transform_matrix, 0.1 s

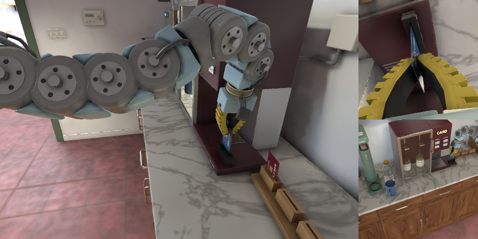R 740 -86 122, 11 23 -97, -90 43 0, 0. Base. Camera 306 -429 433, 54 71 -46, 80 -60 0
matrix: -0.420 -0.901 0.109 0.740 -0.870 0.434 0.233 -0.086 -0.258 0.003 -0.966 0.122; gripper: 0.000
base: 0.000 0.000 0.000

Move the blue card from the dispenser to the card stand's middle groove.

matrix: -0.428 -0.897 0.111 0.740 -0.866 0.442 0.232 -0.105 -0.258 0.003 -0.966 0.119
